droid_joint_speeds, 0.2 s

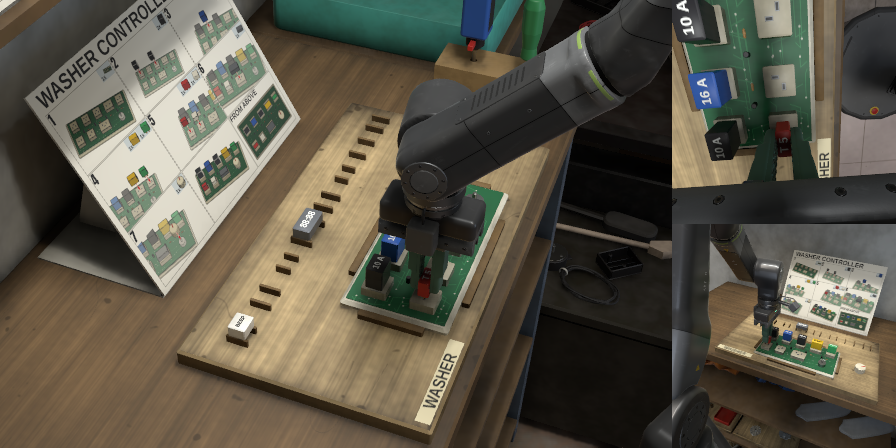R joints -35 33 99 0 48 99, 447 188 80, 0 0 -100, -90 -43 0, 13. Torso joints 464. Base. Camera -119 851 918, 56 -51 -66, -67 -74 0

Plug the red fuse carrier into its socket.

[0.00, 0.07, 0.01, 0.00, -0.07, 0.00, 1.00, 0.000, 0.000, 0.000, 0.00]
